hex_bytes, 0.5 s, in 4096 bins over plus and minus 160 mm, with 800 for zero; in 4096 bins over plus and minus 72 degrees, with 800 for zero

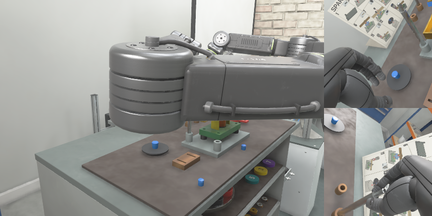R 145 232 1078, -4 100 -2, -95 -4 -32, 2, tips 13 30 105, 13 51 105, 6 37 56, -8 35 51, -18 34 46. L 20 221 702, -2 100 5, 32 6 -95, 24, tips 12 -21 105, 20 -58 105, 5 -57 105, -8 -34 55, -18 -33 50. Base. Camera 397, 0 29 96, 100 0 0

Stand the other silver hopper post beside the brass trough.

8048087B8800800800FFF8008008007FE7F17F8800800800800800800800800800800800800800800800B47800800800800800800800800800800800800800800800800800800
